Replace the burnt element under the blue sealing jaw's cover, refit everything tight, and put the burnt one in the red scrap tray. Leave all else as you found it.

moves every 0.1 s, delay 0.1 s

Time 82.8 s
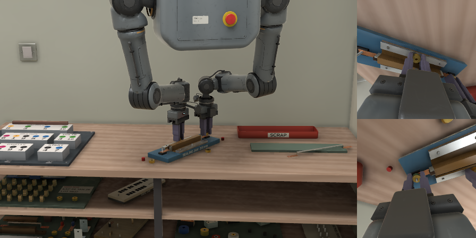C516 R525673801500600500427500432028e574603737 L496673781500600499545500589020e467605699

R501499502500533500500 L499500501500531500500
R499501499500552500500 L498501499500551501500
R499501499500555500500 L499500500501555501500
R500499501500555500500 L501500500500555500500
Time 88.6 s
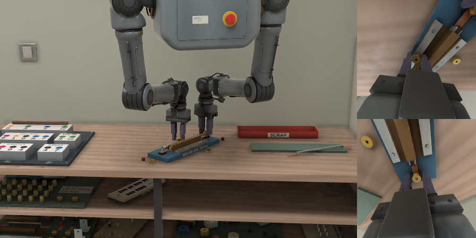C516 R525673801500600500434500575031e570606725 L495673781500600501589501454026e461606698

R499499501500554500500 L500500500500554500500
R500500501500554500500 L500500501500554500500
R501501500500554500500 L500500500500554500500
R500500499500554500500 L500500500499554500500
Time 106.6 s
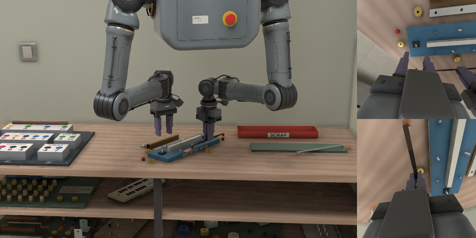C516 R528668762500600500423500564008e584606696 L481656747499600500583500556040e442605666

R516526493
R507521497e512498502
R501513499500500500512
R499506499
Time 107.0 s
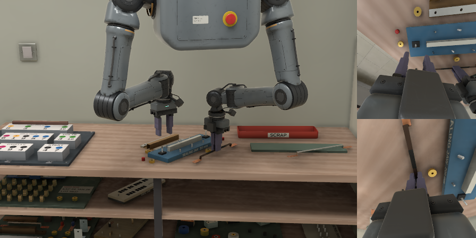C516 R534678760500600500423500564008e592604695 L482656747499600500583500556040e442605666

hold
hold
hold
hold
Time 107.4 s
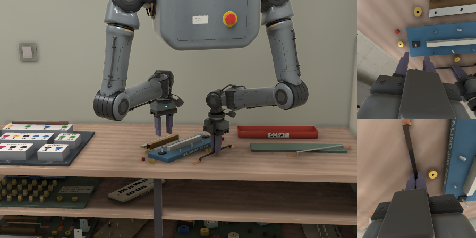C516 R534679760500600500423500564008e593604696 L481656747499600500583500556040e442605667

hold
hold
hold
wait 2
Re501501507
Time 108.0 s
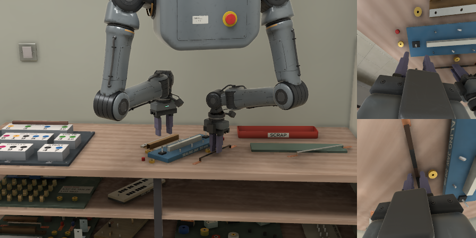C516 R534679760500600500423500564020e593604696 L481656747499600500583500556040e442605667

Re502501512
R500500501e502501513 L500500500
Re501501513
Re502501514
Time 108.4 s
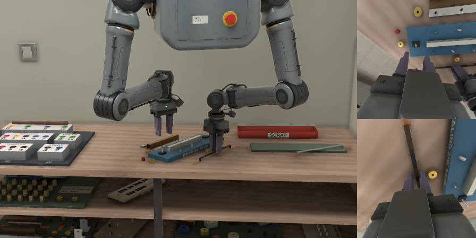C516 R534679760500600500423500564020e594605700 L481656747499600500583500556040e442605666

Re502501516
Re503501517
Re504500519
Re505498522
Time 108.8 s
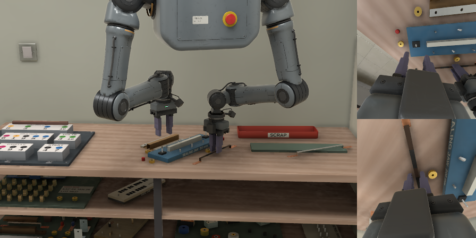C516 R534679760500600501423499564020e596605707 L481656747499600500583500556040e442605666

Re506497524
Re508496527
Re509495529
Re510493531
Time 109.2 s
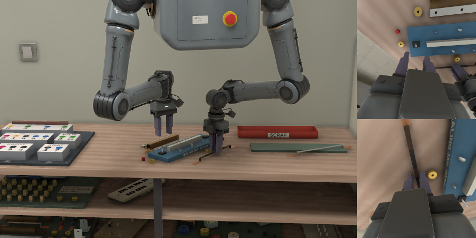C516 R534679760500600501423500564020e600604718 L481656747499600500583500556040e442605666

Re510491532
Re509489532
Re508488533
Re507486533
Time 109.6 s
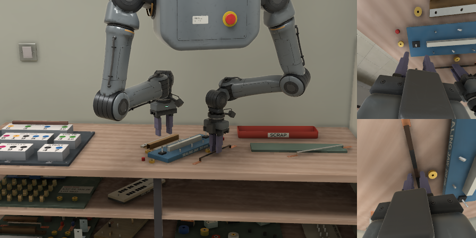C516 R534679760500600501423500564020e604600731 L481656747499600500583500556040e442605666

Re505485532
Re503484532
Re501484531
Re500483530
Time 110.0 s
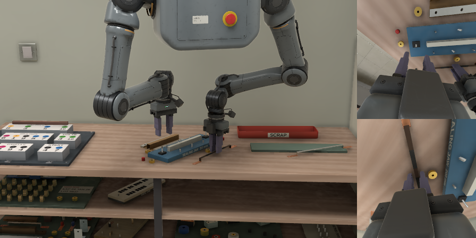C516 R534679760500600501423499564020e607594745 L481656747499600500583500556040e442605666

R502494500499501500500e500483528
R505482500499502500500e504486519
R514473499500507500500e513488508
R528472499500516500500e526483503
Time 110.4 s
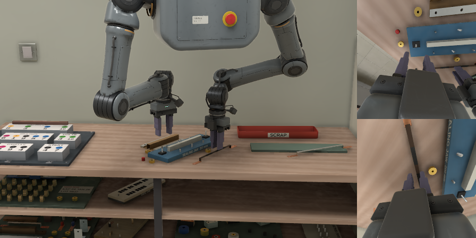C516 R535673760500600500425500566020e607587757 L481656747499600500583500556040e442605666

R540475499500522500500e537475501
R546480499500525500500
R548485499499527500500
R548488498499528500500
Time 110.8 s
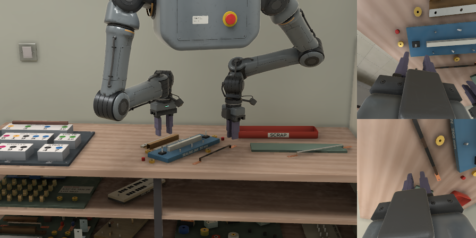C516 R553663759500600501452499587020e623577756 L481656747499600500583500556040e442605666

R549490499500528500500
R550492499500527500500
R550493499500527500500
R549494499500528500500
